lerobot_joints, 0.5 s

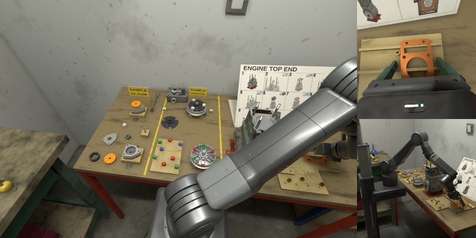R joints 60 59 64 40 48 93, 440 -538 857, 55 2 -84, 3 -100 0, 105. Torso joints 474. Base. Head 9 46. Camera -89 9 1517, 69 11 -72, 15 -99 0
{"j1.pos": 59.8, "j2.pos": 59.2, "j3.pos": 63.5, "j4.pos": 40.5, "j5.pos": 47.9, "j6.pos": 93.0, "grip.pos": 96, "t1.pos": 474.3, "forward.pos": 0.0, "left.pos": 0.0, "turn_left.pos": 0.0, "pan.pos": 8.7, "tilt.pos": 45.8}

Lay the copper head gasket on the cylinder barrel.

{"j1.pos": 59.8, "j2.pos": 60.3, "j3.pos": 63.3, "j4.pos": 41.0, "j5.pos": 47.2, "j6.pos": 92.3, "grip.pos": 95, "t1.pos": 474.3, "forward.pos": 0.0, "left.pos": 0.1, "turn_left.pos": 0.0, "pan.pos": 8.5, "tilt.pos": 45.7}
